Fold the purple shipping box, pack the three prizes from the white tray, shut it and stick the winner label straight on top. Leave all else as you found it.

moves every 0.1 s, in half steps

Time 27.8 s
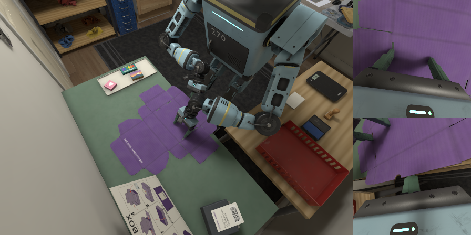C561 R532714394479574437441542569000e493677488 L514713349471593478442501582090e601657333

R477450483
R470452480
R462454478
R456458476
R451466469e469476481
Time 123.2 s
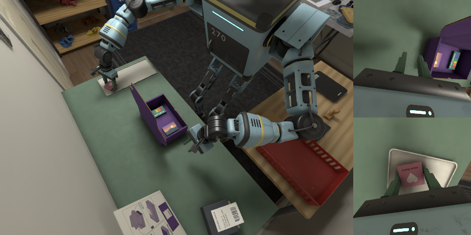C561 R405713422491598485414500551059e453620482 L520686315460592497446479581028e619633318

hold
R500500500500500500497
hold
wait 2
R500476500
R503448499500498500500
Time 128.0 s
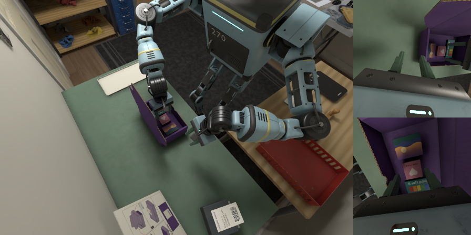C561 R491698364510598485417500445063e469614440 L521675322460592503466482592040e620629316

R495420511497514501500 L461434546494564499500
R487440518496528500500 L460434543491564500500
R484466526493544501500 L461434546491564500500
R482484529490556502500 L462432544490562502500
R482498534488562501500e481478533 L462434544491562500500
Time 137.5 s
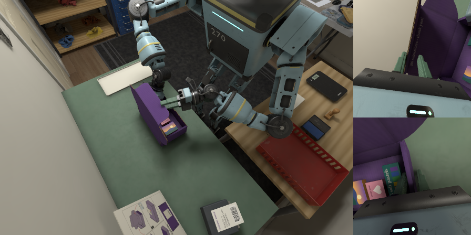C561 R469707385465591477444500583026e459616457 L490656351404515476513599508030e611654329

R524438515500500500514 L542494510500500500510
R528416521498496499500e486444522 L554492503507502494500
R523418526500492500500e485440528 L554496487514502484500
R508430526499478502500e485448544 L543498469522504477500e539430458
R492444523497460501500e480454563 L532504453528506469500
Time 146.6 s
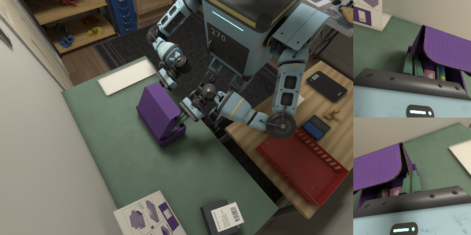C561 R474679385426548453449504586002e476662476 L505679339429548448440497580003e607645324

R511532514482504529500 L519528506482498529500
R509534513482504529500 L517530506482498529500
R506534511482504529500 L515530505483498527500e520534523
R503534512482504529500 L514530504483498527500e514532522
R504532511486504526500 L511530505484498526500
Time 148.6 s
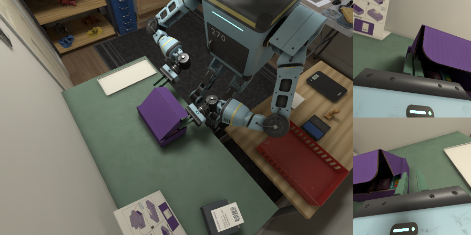C561 R476687404430537439436504577022e474661498 L510689342420513441440496580002e614658332

R449486540528468462540e436392592
R456480515528470462540e448398556
R462476496527474464540e456408528
R466474482524476467540
R468470474523476469540
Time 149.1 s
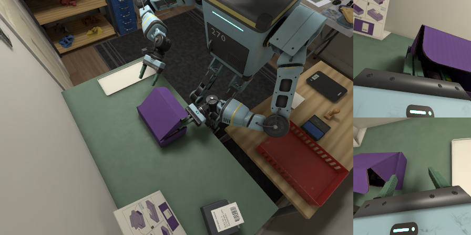C561 R465681405463570438420511559090e460635512 L510689341420513441440496580002e614658332

R471474471524476467500 L500500500
R474474470524474467500
R479476469524474467500e482470459
R488478453514470469500e488492449
R502484428496462470500
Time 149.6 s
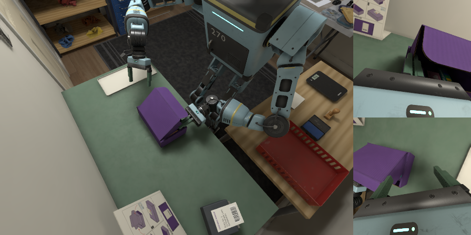C561 R459674395501585447412526540108e455625503 L510689342420513441440496580002e614658332

R515492410481458474500
R528502401473458477500
R538510398468460479500
R541514400467462481500
R543522410474470484500
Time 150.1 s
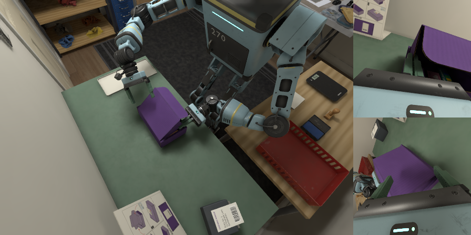C561 R467676368540565435413550497108e458636482 L510689342420513441440496580002e614658332

R546538424486484492500
R540542446495496498500e523524449
R529530469
R517516488
hold
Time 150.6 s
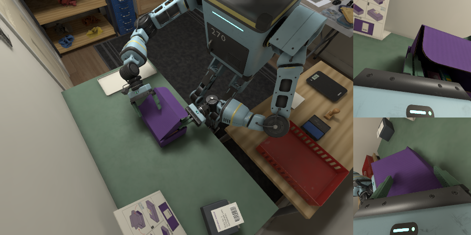C561 R475684358544561434415552491108e463642470 L510689342420513441440496580002e614658332

hold
hold
L500500500501500503520
hold
hold
hold
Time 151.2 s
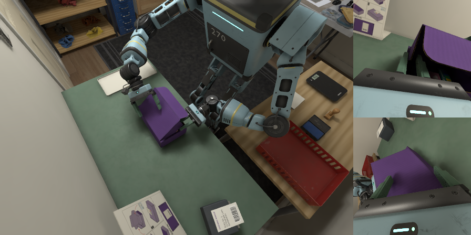C561 R475684358544561434415552491108e463642470 L510689341420512441440495580022e614658332

L512496508
L535492520
L552486511507504494500
L555476486522508486500e561446462
L544468467533510480478e561420449
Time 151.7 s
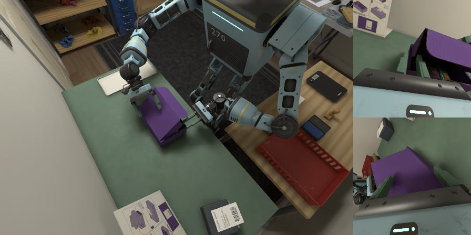C561 R475683358544561434415552491108e463642470 L519686342419520445442492581022e623653329

L529468469540514474500e553412452
L518468480542516471500e541412459
L510468493542514471500e522416466
L503472503540514470500e503420470
L499476506538514469500e495426473
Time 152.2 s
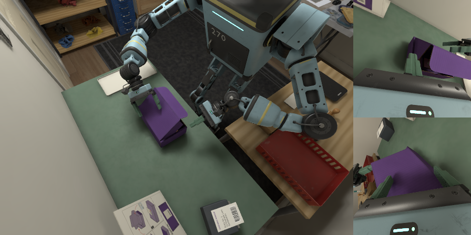C561 R475683358544561434415552491108e463642470 L524677338424557470448475582000e631630318

L499476506536514470500
L499476506535514472500
L498478508537512471500
L498482510537512471500
L491484520533512476500
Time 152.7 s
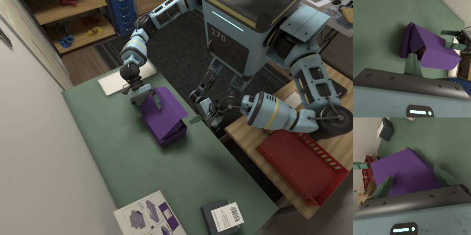C561 R475684358544561434415552491108e463642470 L523671340441581501450462577000e628616314

L478488547518504490500
R500502500 L464492574500496504500
R496510498504504495500 L457500588492494512500
R495518498507510490500 L453504588492492514500
R494520495508512486500 L454508587492492514500
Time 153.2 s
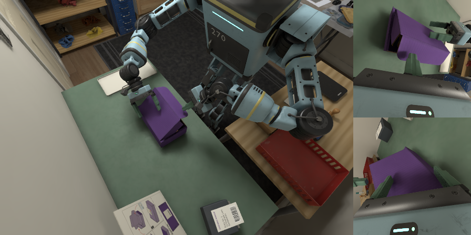C561 R474685357544561434417555496108e464643469 L514670358439579503449458575000e612622314

R494520495508512486500 L455508585492492514500
R494520495509512489500 L455508585491492516500e408548533
R495518498509512489500 L460506578492494514500e415540538
R496512498 L477502546495496506500
hold
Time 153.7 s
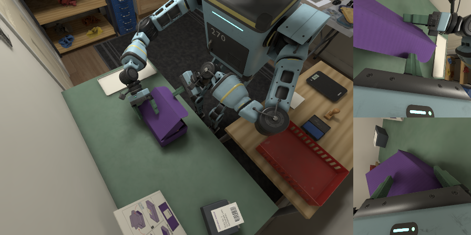C561 R473690356544561434423564508108e465644467 L503671378431572493449458575000e590633322

L501502498
hold
R502500501 L500500500
hold
R503500497499500497500 L494506495499498502500
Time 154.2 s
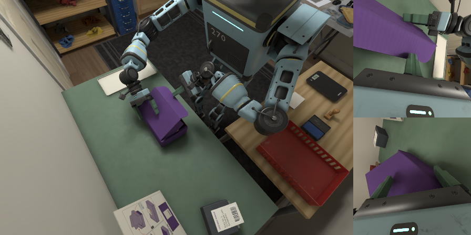C561 R473690356544561434423564508108e465644467 L503671378431572493449458575000e590633322

R506498492500500496500 L484514486498496504500
R507498490500498496500 L485520489498496504500
R504498495500498500500 L492520494498496505500
L497524501496496505500
L499524502496496505500
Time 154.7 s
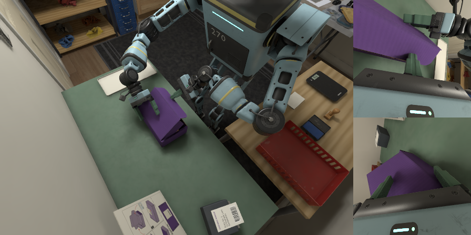C561 R474690355546560435425565508108e466645466 L500676376428569489448458574000e590637324

R500500500499498502500 L497522501496498505500
R500500500500498504500 L496522500498498505500
R500500500500498504500 L496524500498498505500e498514508
R502502501500498504500 L494524499496496505500
R502502501501496507500 L490526498
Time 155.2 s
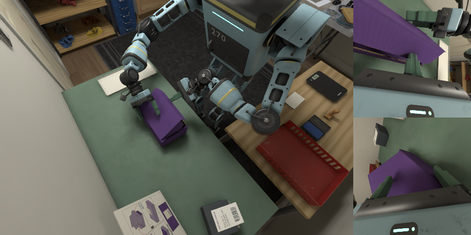C561 R475690355545562435422563506108e466644466 L500682376425564484448458575000e591642326

R502504501504494511500 L487532494498498504500
R504506502506494511500 L488532492
R505508502507494514500 L492532494
R503508503506494511500 L495522496
hold
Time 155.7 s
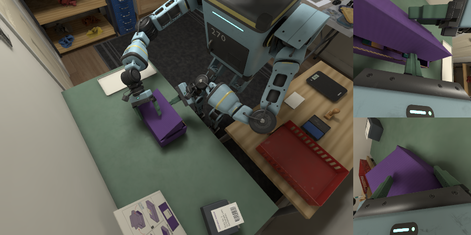C561 R475691355541569440416554505108e465642464 L497689375424563483448458574000e591646328

hold
R504506502501498503500 L496502498
R503508503505494509500 L494510499501500498500e493496501
R500512504509488515500 L493516501502500495500
R502512505510486518500 L497514501505502494500
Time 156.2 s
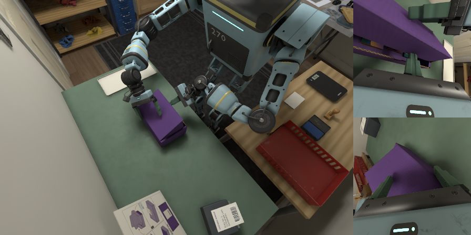C561 R475691356540573444413549502108e465640462 L497692375425565484448458574000e590646329

R504514506509488519500 L503510503505502494500
R506512505507488519500 L505504502505504494500
R505514504508488517500 L506500505505504494500
R503518503510488516500 L514492508
R501524503511486518500e505484476 L524482509
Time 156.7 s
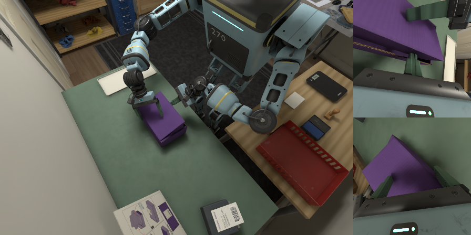C561 R476694356534582453407536496108e465637458 L499693377429569489447458574000e591645328

R501528503511486518500e505484474 L534472487
R501526503511488518500 L542464460
R500526504509492513500 L544460441e560454459
R501522503505494509500 L544460437e566448462
R501516503 L542460436e572450467
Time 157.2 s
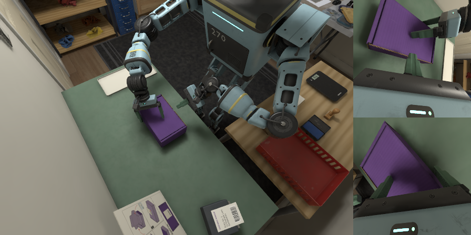C561 R477699357527588462404525490108e466635453 L510683366429569489447458574000e604636320

L541464439e571454475
R500510504 L526478461
hold
hold
hold
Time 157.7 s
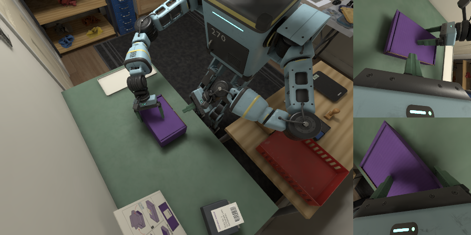C561 R477699357527588462404525490108e466635453 L516678358429569489447458574000e614630316

hold
hold
R493490510 L528502453475512497535
R485470519 L558504406452526495500
R481450522500500504500 L572502386443530496500e609448497
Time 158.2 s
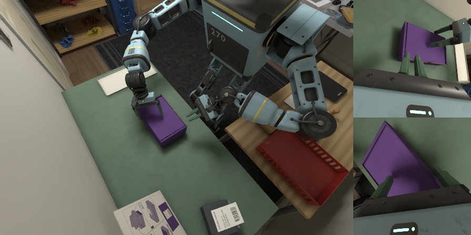C561 R474695359526589463404524489108e465633455 L524679345428567482457477587021e624626315

R482448525502504505500 L571502387443530496500e605452506
R474448537504510515500 L569502388441530495500e601460515
R470448552506518525460 L568506390443528496500e596468522
R468440556506522529460 L568502390443528496500e589470527
R472450556507522527460 L570504391443528496500e578478531
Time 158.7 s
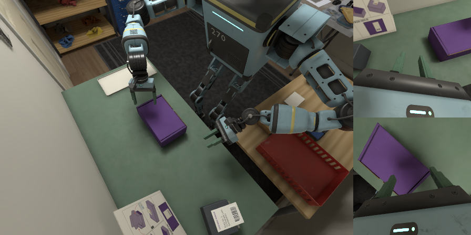C561 R467680371504593464400505504082e457622466 L542679315424557468483529594035e650615320

R481468533505514518460 L568502390443528496500e569480532
R492492512504506506460 L565504396447528496500
L551504418458522496500
R501500498 L536504446470514497500
L526500457477510498500
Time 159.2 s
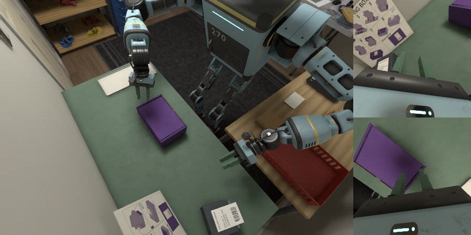C561 R465677374497594466400500509035e455618469 L556680293418546464502564577035e663612326

R500500500 L525500459478510499500
L526502457478510499500
L525502459479510497500
L524500458479510497500
L525502459478510499500
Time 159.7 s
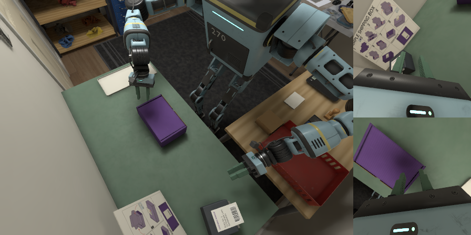C561 R465677374497594466400500509035e455618469 L563680282416540464510578562035e665611327

L525502461478510499500
L524502462478512499500
L529500452475514497500
L539500434466516498500
L546502422460520497500
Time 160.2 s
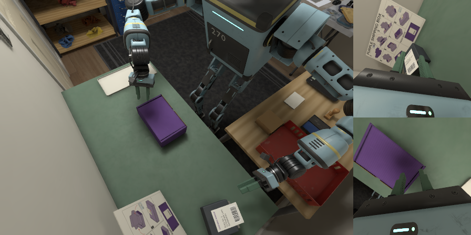C561 R465677374497594466400500509035e455618469 L572680268412532466518591538035e664612327

L549504421460522497500e469512481
L549504421458522496500
L543498425460518497500
L525500459479510497500
L508500488
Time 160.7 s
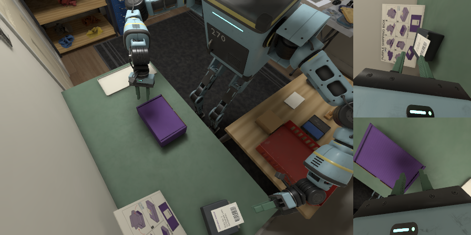C561 R465677374497594466400500509035e455619469 L582681252408526472525597508035e655617322

hold
hold
L495526498500500500493
L487550494
L481562494
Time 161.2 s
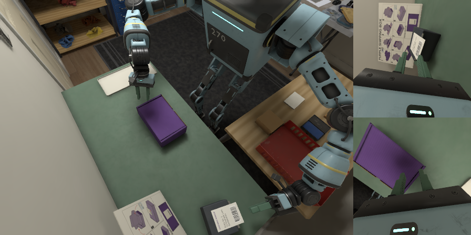C561 R465677374497594466400500509035e455619469 L580688251407526472525597508028e651621321

L479554493
L475538493
L471520491
L467508490
L469502490
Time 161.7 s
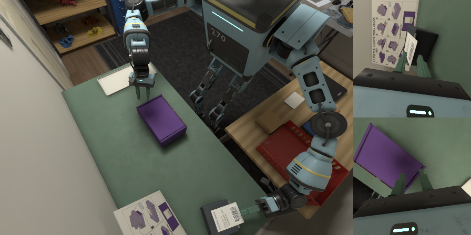C561 R465677374497594466400500509035e455619469 L572695249407526472525597508028e640629319

L481500494
L495500498
hold
L500500500500500500472
L500500500
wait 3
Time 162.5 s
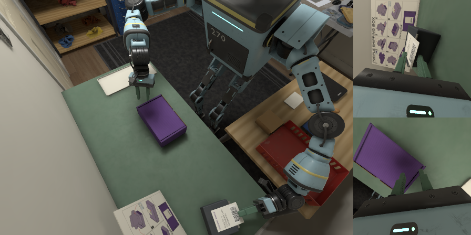C561 R465677374497594466400500509035e455619469 L571695248407526472525597508026e638630319

hold
hold
hold
hold
hold
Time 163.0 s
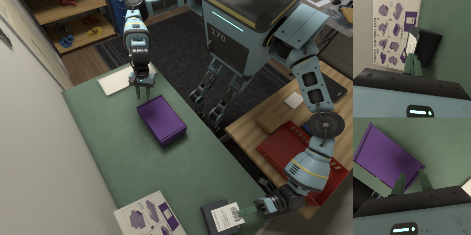C561 R465677374497594466400500509035e455619469 L571694248407524472523597507000e638630319

L507494503
L514480504
L517468506
L517458506
L526442510
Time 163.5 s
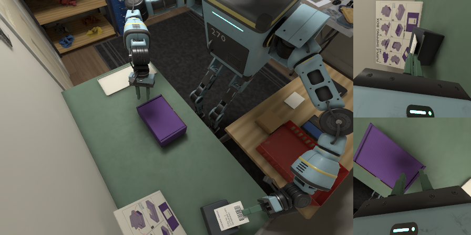C561 R465677374497594466400500509035e455619469 L574688249408526472525597508000e645624319

L531428519
L510438542500498500500
L477458564500496500500
L454476576500496500500
L445490578500496500500
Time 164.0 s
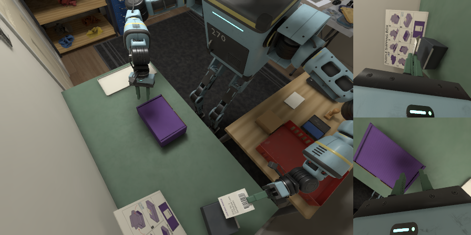C561 R465677374497594466400500509035e455619469 L573674262409526469525597508000e662612325

L442498579500496500500
L442498579500494500500
L444496574
L449496569500496500500
L450496567499496502500
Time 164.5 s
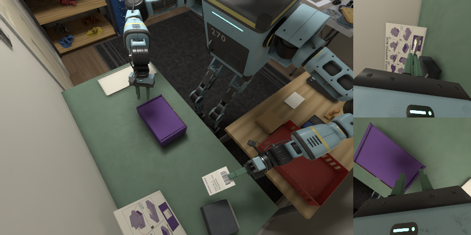C561 R465677374497594466400500509035e455619469 L558673282410526464524597509000e663612326

L447496568500496500500
L445496572500494500500
L444496574500494500500
L444498575500494500500
L442496575500494500500
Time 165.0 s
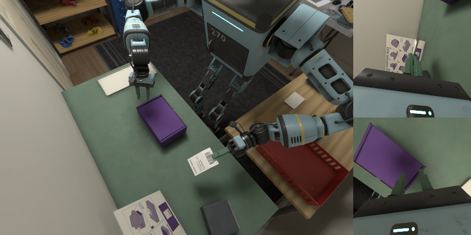C561 R465677374497594466400500509035e455619469 L543672301412525460523597511000e656617323

L441496576500494500500e442526478
L441496576500494500500
L442496575500494500500
L444498575500494500500
L443498577500494500500e409542492
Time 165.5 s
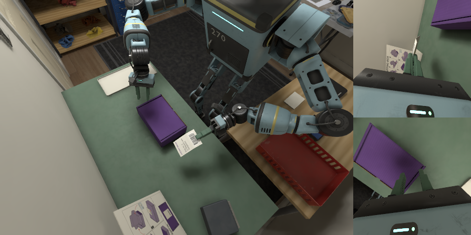C561 R465677374497594466400500509035e455619469 L527671322415526455523597512000e639626318

L441502576500494500500e403544495
L441504576500494500500e401548505
L443508577500494500500e399552515
L441508576500494500500e399550524
L442512575500494500500e399550533
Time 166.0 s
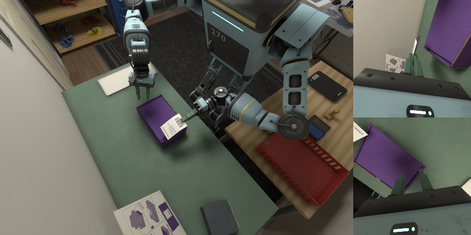C561 R465677374497594466400500509035e455619469 L511673343417526450522597513000e612639320

L442512575500492500500e402548541
L444512575500494500500e407546550
L443512577500494500500e411540556
L443512577500494500500e413536561
L454510562500496500500
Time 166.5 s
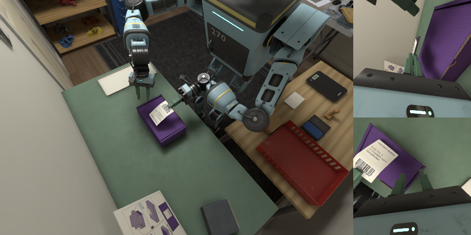C561 R465677374497594466400500509035e455618469 L495676364421526445521597515000e586651334

L477506531500498500500
hold
L501500498
hold
R509504491500498500495 L498508499
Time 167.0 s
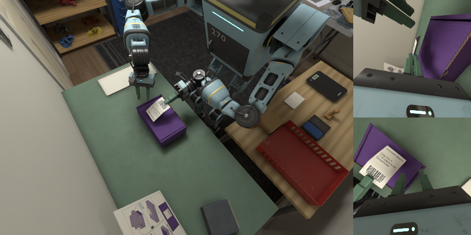C561 R465677374497594466400500509035e455619469 L492677368421526444521597515000e582653338

R526508468 L495524496
R538510449500500500500 L496534494
R544512443 L503532499
R541516444 L507526503
R538526451e529510447 L507524508
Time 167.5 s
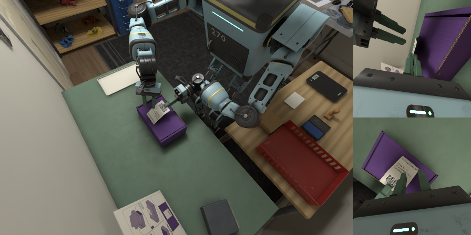C561 R475680362497594466400500508030e461621456 L492684367421526444521597515000e584656339

R528540462e525516461 L508524506
R514558480e519526478 L508524506
R504558495 L506526505
R500526500 L503524503
R500510500 L504522502e498504505
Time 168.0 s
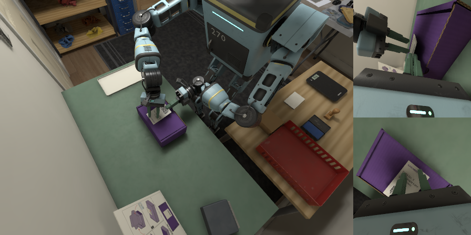C561 R479692357497594466400500508030e465626450 L494690369421526444521597515000e585658341

R501512498
R500522500 L500500500500500500513
R500524500 L498496499
R499520502 L498496499
hold
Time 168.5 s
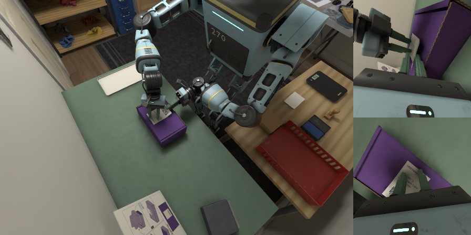C561 R479695357497594465400500508030e466628450 L494691369421526444521597515013e585658341

hold
hold
L500498500
hold
hold
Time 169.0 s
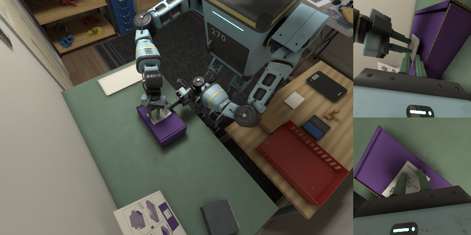C561 R479695357497594465400500508030e466629450 L495691369421526444521597515013e585658341

hold
hold
L517494510
L535488520
L550480510
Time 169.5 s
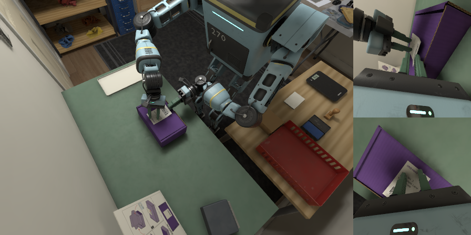C561 R479695357497594465400500508030e466629450 L498690371421526444521597515013e586659341

R500510500 L560472490
R501500503 L568466467e551476455
R506488505 L572462449e562464445
R527486519 L573458441e573458445
R545492532 L568462447e576458453
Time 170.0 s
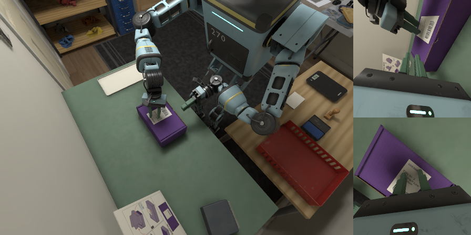C561 R481693358497594466400500508030e465628451 L517680362421526444521597515013e602652329

R536512527 L542474466e547472473
R513528510 L514492489
R502526501
R500512500
R500500500
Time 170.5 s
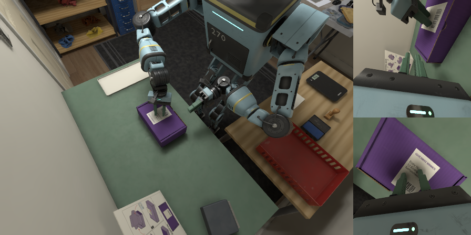C561 R486695362497594465400499508030e464629453 L522677358421526444521597515013e608649326

R505488504
R527484519
R547490532e492494512
R537512526
R514526508
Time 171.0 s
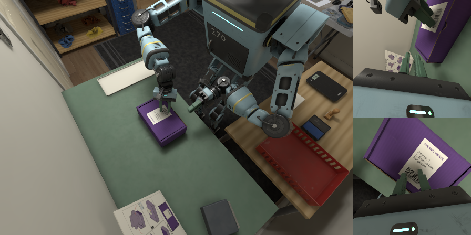C561 R493694367497594466400500508030e463629455 L522677358421526444521597515013e608649326

R502524501
R500512500
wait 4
L499500497
hold
hold
hold
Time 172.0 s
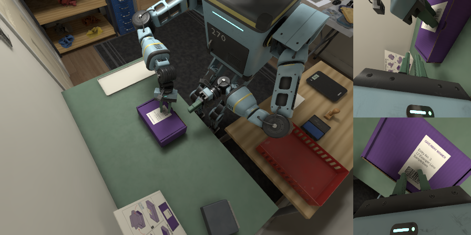C561 R493696367496594465400499508030e463630455 L522677358421526444521597515013e608649326

R501470503501500498530 L510492474500500500532
R501428507 L522482451
R487410523 L529476441
R476428548 L530476443e557452476
R460452569e465466572 L529478445e557450480
